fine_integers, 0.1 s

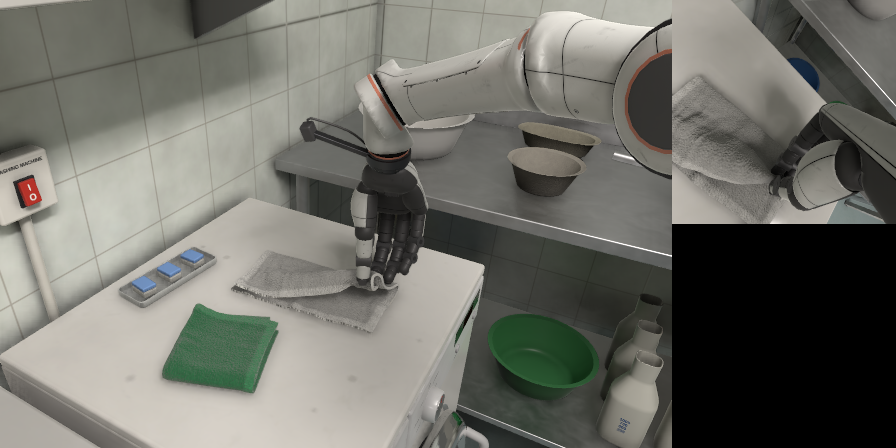R 664 166 59, -37 20 -91, 80 -44 -42, 0, tips 21 53 178, 28 74 179, 6 72 178, -18 70 173, -39 73 155. Camera -22 363 546, 85 -18 -49, -19 -98 2
66403,16609,5872,-23681,-14011,3044,0,2078,5282,17797,2764,7433,17902,593,7168,17788,-1786,6983,17271,-3947,7318,15522

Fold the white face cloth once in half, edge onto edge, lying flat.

66522,16437,5792,-22728,-13435,3787,0,2378,7882,16797,2864,6733,17602,593,7168,17588,-1886,7783,17371,-4047,8118,15622
